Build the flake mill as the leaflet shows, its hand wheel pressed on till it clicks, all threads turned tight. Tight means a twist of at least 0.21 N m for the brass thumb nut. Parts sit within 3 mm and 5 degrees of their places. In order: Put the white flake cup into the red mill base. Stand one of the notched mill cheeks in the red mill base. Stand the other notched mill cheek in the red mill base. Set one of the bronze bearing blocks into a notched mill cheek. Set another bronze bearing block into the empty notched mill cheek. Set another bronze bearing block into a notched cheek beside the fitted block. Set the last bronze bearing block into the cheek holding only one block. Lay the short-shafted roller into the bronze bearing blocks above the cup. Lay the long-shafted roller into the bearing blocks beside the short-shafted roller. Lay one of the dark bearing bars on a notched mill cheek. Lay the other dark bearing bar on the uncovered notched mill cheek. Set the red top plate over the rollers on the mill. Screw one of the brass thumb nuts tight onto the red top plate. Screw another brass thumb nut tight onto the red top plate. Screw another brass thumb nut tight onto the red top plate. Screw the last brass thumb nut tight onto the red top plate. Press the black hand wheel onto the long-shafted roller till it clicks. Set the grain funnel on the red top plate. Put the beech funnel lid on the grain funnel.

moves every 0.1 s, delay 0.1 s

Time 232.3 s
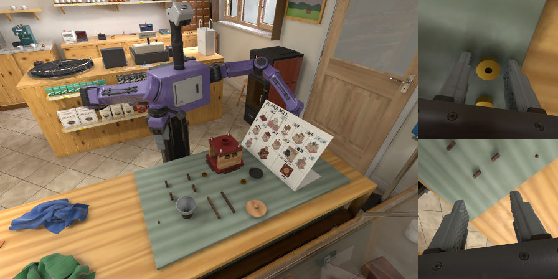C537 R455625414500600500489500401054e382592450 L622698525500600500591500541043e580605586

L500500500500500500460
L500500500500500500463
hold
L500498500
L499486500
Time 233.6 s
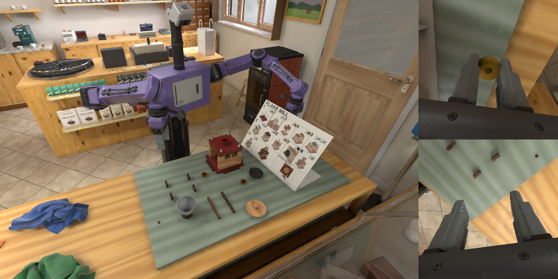C537 R455625414500600500489500401054e382592450 L622668525500600499587501549025e577594593

L492427497501492500500
L488428495500491500500
L483431493500491500500
L472440489500491500500
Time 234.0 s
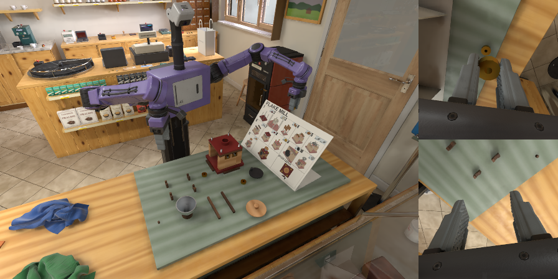C537 R455625414500600500490500401054e382593450 L619645524500600500582500557025e573586594

L459454484500491501500
L447472479501491501500e485477499
L439486476500491501500e487481499
L434496474500491501500e487482497
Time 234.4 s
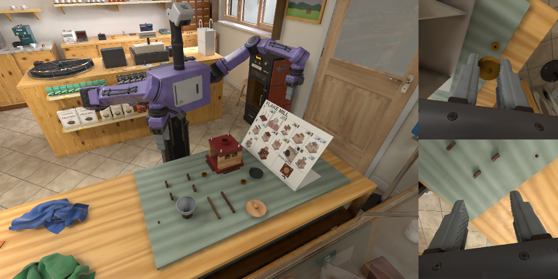C537 R455625414500600500490500401054e382593450 L608628519500600499576500565025e568576593

L432499473500491500500e486481494
L432500473500491500500e484480489
L431500473500491501500e483480486
L432500473500490501500e481480483
